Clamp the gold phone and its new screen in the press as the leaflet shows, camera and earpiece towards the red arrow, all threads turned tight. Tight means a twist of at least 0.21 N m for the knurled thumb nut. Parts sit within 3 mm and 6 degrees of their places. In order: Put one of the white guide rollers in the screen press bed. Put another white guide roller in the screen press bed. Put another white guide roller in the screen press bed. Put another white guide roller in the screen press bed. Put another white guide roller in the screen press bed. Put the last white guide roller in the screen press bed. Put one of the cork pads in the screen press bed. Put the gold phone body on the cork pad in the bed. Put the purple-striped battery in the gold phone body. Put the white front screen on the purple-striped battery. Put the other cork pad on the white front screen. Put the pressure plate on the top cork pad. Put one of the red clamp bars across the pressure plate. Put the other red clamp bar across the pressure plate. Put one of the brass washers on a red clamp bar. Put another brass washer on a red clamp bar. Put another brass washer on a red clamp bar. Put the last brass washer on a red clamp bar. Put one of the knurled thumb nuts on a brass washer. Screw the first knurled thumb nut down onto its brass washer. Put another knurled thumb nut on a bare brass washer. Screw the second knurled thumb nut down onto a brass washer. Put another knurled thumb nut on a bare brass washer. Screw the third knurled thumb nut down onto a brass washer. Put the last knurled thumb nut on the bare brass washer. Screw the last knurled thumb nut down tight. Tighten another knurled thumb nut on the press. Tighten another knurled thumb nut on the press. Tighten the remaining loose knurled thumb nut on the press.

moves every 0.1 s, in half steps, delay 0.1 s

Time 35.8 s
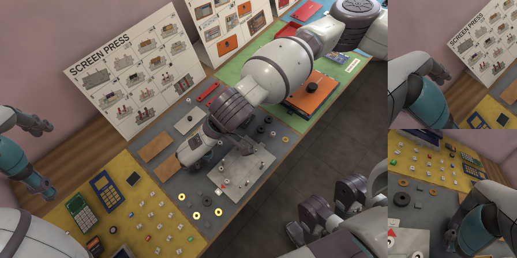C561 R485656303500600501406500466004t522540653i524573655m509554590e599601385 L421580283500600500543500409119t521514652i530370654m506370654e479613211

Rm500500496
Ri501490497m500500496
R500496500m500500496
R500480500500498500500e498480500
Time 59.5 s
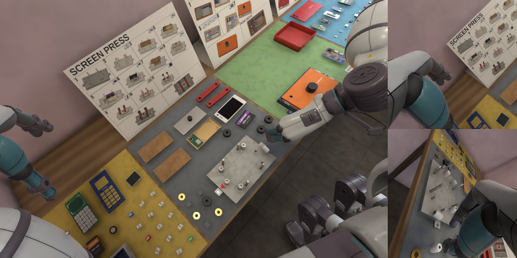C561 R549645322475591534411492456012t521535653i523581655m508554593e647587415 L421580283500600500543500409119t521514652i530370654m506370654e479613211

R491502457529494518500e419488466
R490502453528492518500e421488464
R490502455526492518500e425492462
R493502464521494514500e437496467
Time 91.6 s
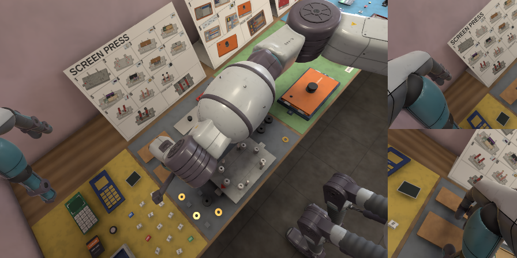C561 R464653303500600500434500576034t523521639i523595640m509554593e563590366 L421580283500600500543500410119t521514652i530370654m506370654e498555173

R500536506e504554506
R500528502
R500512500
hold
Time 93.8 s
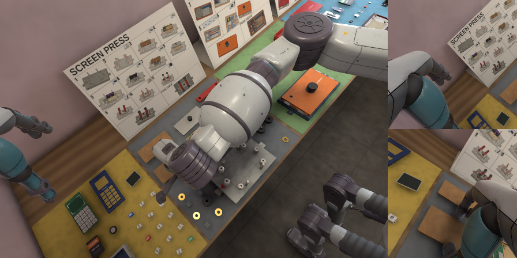C561 R465659304500600500435500576030t524523637i524592638m509555584e563598367 L421580283500600500543500410119t521514652i530370654m506370654e498555173

R500470500i501493498m500500498
R516458499t500508498m500500497
R546456496
R578458496500498500500e526476544
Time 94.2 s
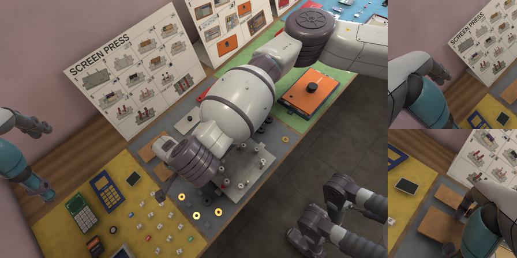C561 R467653304500600500435500576031t524523637i524593638m509555581e564596368 L421580283500600500543500410119t521514652i530370654m506370654e498555173

R604460494e530470550
R620460492500498498500e534444551
R628464492500496498500i501492498m500501499e536434547
R628464492e537418541
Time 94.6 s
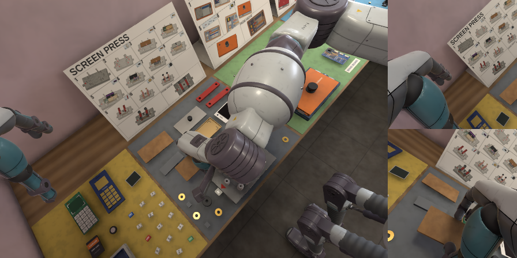C561 R489644303498600500434499575031t524523637i524593638m509555580e570589378 L421580283500600500543500410119t521514652i530370654m506370654e498555173

R630470492500498496500e535432533
R618490493500498494500e528468530
R600528492500496494500e520480519
R568554495e511478509
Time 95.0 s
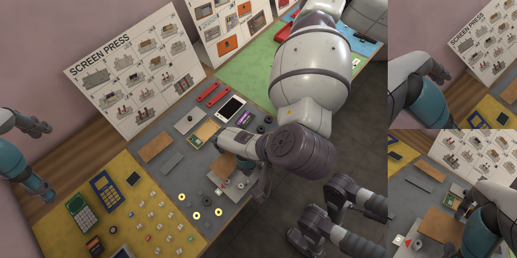C561 R514640301498600500432499573031t524523637i524593638m509556579e577577386 L421580283500600500543500410119t521514652i530370654m506370654e498555173

R534560497500498496500e502494502
R512546499
R504522500
R500506500
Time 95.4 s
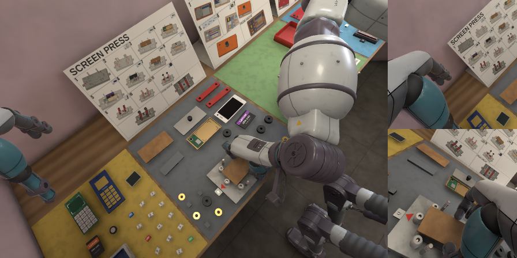C561 R521651300500600500431500572031t524523637i524593638m509556579e578576387 L421580283500600500543500410119t521514652i530370654m506370654e498555173

R500500500
hold
hold
R500502502498500504500
R502504504496500506500
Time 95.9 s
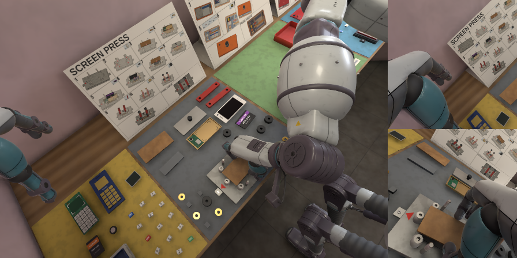C561 R521651300500600500431500572031t524523637i524593638m509556579e578576387 L421580283500600500543500410119t521514652i530370654m506370654e498555173

R502508504496500506500
R500512502
R500512500498500502500
R500512500
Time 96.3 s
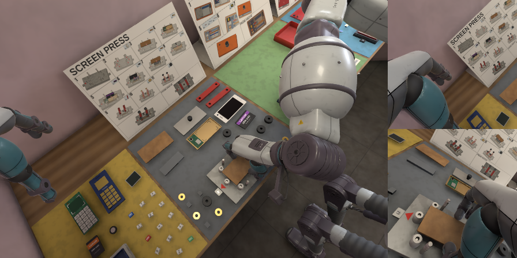C561 R521652301496600498431499572031t524523637i524593638m509556579e579578389 L421580283500600500543500410119t521514652i530370654m506370654e498555173

R500512500
R500512500
R500512500
R500512500
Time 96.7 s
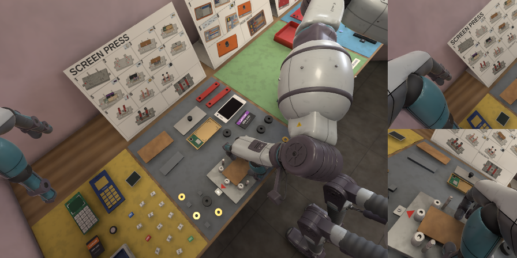C561 R521655301496600497431499572031t524523637i524593638m509556579e579580389 L421580283500600500543500410119t521514652i530370654m506370654e498555173

R500512500
R500510500
hold
R500500500
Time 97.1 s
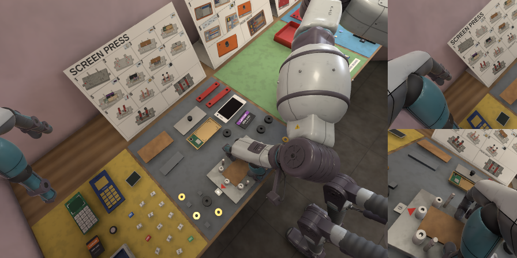C561 R521657301496600497431499572031t524523637i524593638m509556579e579582389 L421580283500600500543500410119t521514652i530370654m506370654e498555173

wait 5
R500498500t500506498i500494498
R500496500t500502500i500498500
R500496500t500500501i500500501
R500494500t500499502i500501502
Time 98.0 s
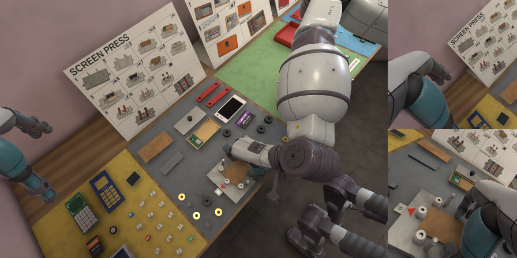C561 R521657301496600497431499572031t524523637i524593638m509556579e579581389 L421580283500600500543500410119t521514652i530370654m506370654e498555173

R500480500t499499502i500502502
R500462500t500498502m500499504
R500440500t500498501m500498508
R500426500i499501501m500498509e510454503
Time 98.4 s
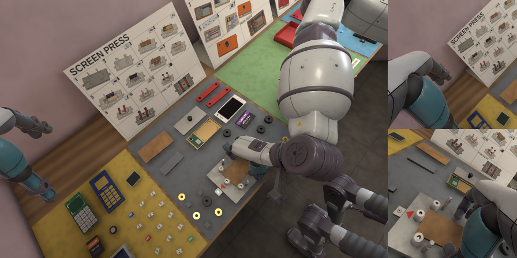C561 R521653301496600497431499573033t523522639i524594640m509556580e580580389 L421580283500600500543500410119t521514652i530370654m506370654e498555173

R500432498502498500500m500500507e508450499
R500450498m500500506e508446495 Le500500500
R500476498e504466496
Re502484498
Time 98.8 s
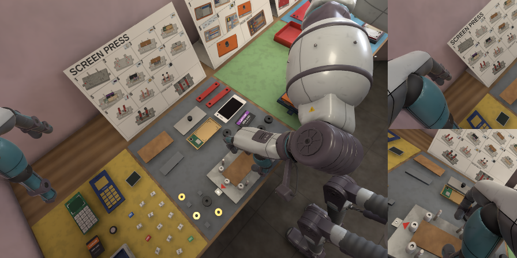C561 R521640301495600498431498572034t524521639i523596641m509554590e581570389 L421580283500600500543500410119t521514652i530370654m506370654e498555173

hold
hold
hold
R500500500t500497503i499505504
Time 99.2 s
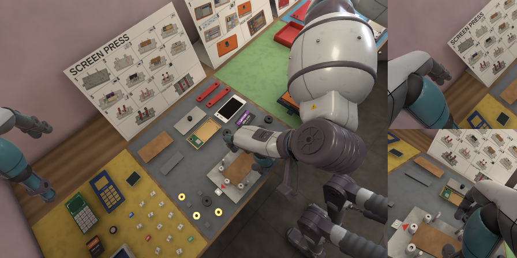C561 R521638301496600498431498572034t524521639i523596641m509554592e582568389 L421580283500600500543500410119t521514652i530370654m506370654e498555173

Rt500487510i498515511
Rt499476513i498526512
Rt498473509i500525506
Rt499481502i501513501
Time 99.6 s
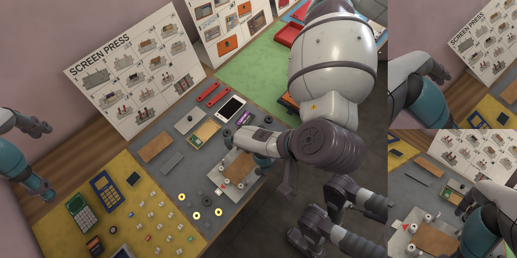C561 R521638301496600498431498572072t523497653i521623654m509554592e582568389 L421580283500600500543500410119t521514652i530370654m506370654e498555173

Rt499490499i501506499
hold
hold
Rt500499500i500501500
hold
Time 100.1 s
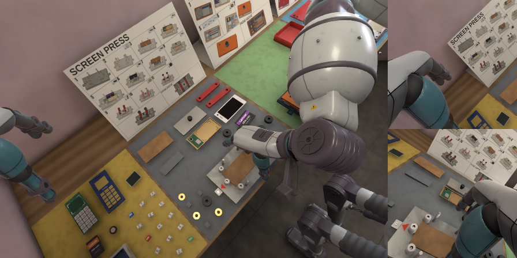C561 R521638301496600498431498572085t522486652i522629653m509554592e582568389 L421580283500600500543500410119t521514652i530370654m506370654e498555173

hold
R487496513t500504501i500490502
R474496528500500498500t500507502i500489502
R463502541t500510501i500490501e517498517
R457510546502500498500t500511501i500493500
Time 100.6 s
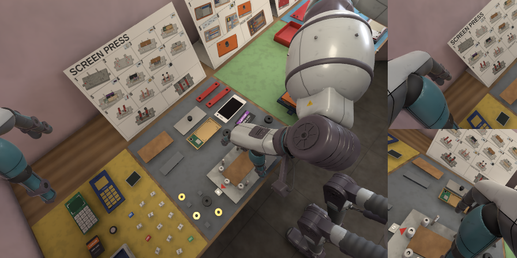C561 R519638303496600498431499572078t522489653i522621655m509554592e583568390 L421580283500600500543500410119t521514652i530370654m506370654e498555173

R456514548t500510500i500492500
R457520546i500490500
R458520548500500500500t499503498i499489500e513514517
R456520548t500505500i500490500e511510513
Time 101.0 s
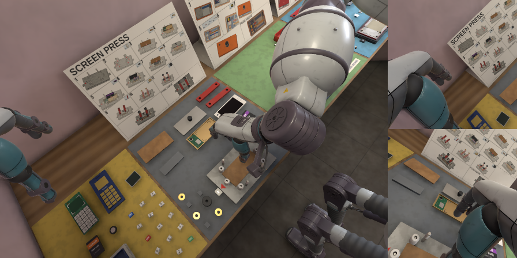C561 R510641313498600499430499572060t522502654i522610655m509554592e586570394 L421580283500600500543500410119t521514652i530370654m506370654e498555173

R457520546502500498500t500508500i500496500e507512509
R457520546t500510500i500497500e507512509
R455520546t499500500i500498500e507512509
R457520546t500503500i500492500m500500499e507512509
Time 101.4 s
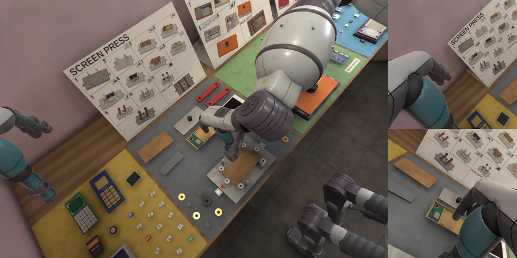C561 R499645324500600500430500572046t521511653i521601655m509554592e588573396 L421580283500600500543500410119t521514652i530370654m506370654e498555173

R461518541502500500500t500501500i500499500m500500501
R467512535t500504500i500502500
R481508520t500500499i500503500m500500501
Rt500504500i500502500
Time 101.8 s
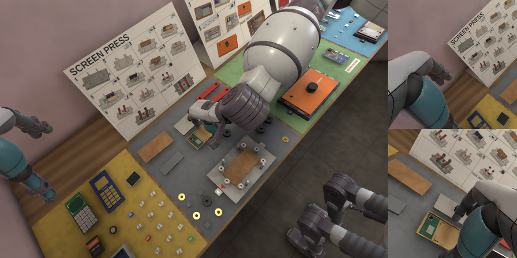C561 R492648331500600500430500572044t521512653i521598655m509554593e588575397 L421580283500600500543500410119t521514652i530370654m506370654e498555173

Rt500503500
R500500500
R500502500
R500514502
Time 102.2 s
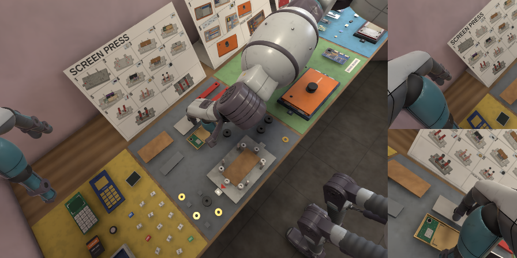C561 R492649332500600501430500572042t521515653i521600655m509554593e588575397 L421580283500600500543500410119t521514652i530370654m506370654e498555173

R500528504
R500534504e496516498
R500532502e498512500
R500518500
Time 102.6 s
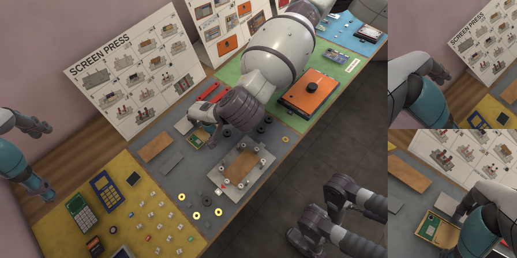C561 R492654333500600501430500572042t521516653i521600655m509554593e588578397 L421580283500600500543500410119t521514652i530370654m506370654e498555173

R500508500
hold
Rt500501500i500498500
Rt500505500i500495500
Rt500508500i500492500
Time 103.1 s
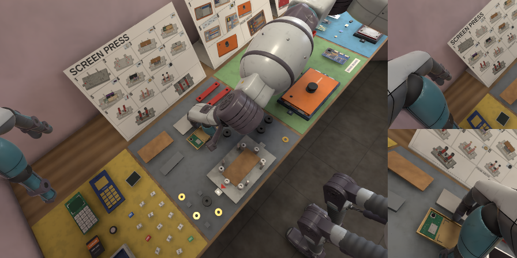C561 R492656333500600501430499572040t521516653i521599655m509554593e587579397 L421580283500600500543500410119t521514652i530370654m506370654e498555173

Rt500504500i500495500
Rt500499500i500499500
Rt501504499i501494499m500500498
Rt501511499i502489499m500499496
Rt501515498i502486498
Rm500500496
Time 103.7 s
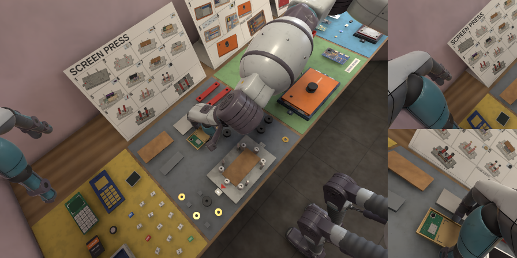C561 R492656333500600501430499572034t522520653i522594655m509554591e587579397 L421580283500600500543500410119t521514652i530370654m506370654e498555173

Rt500515498i501485498m500500496
Rm500500496
Rm500500496
hold
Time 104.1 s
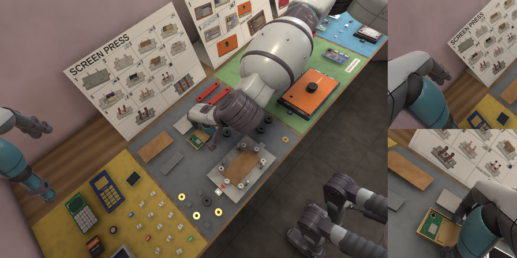C561 R492656333500600501430499572033t521521653i521593655m509554586e587579397 L421580283500600500543500410119t521514652i530370654m506370654e498555173

R500496500t501515498m500500496
R500480500
R504462496m500501497
R520452478e504468498
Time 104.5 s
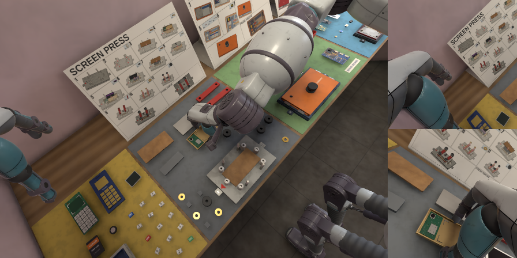C561 R492655333500600501430500572033t521520653i521593655m509554581e588578397 L421580283500600500543500410119t521514652i530370654m506370654e498555173

R541448455e499462492
R563448431m500501498e495464488
R577450414e486468479
R583452407e480466474
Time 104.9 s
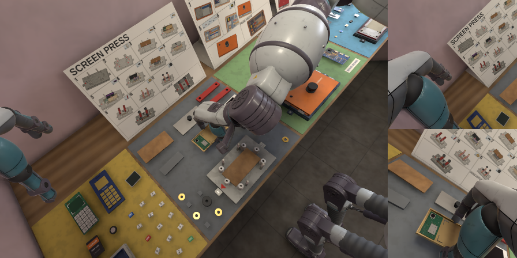C561 R502643322499600500430499572034t521521653i521593655m509555579e587570395 L421580283500600500543500410119t521514652i530370654m506370654e498555173

R583462407e475468466
R576498418e469492466
R559530435e467512468
R537554461e472528476
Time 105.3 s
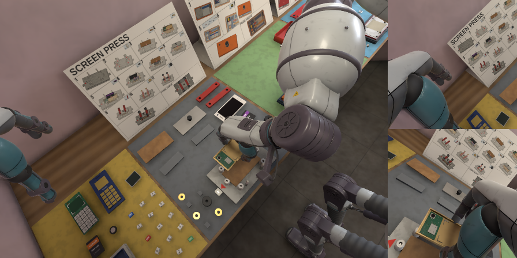C561 R516637306498600501430498572034t521520653i521593655m509555578e583566390 L421580283500600500543500410119t521514652i530370654m506370654e498555173

R515554483e483530491
R504534496e492518495
hold
hold
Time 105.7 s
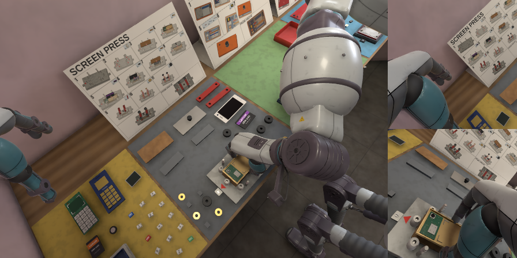C561 R521648301500600501430499572034t521520653i521593655m509555578e579571387 L421580283500600500543500410119t521514652i530370654m506370654e497555173

hold
hold
R500502500498502502500
R500506500496502506500
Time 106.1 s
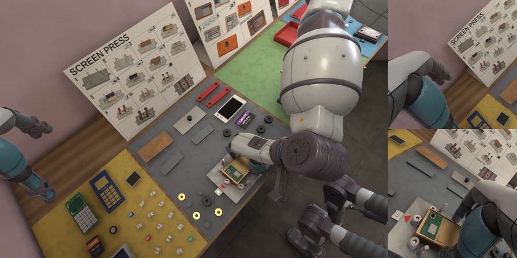C561 R521647301500600501430499572034t521520653i521593655m509555578e579571387 L421580283500600500543500410119t521514652i530370654m506370654e498555173

R500508500
R500510502
R500512502
R500512500
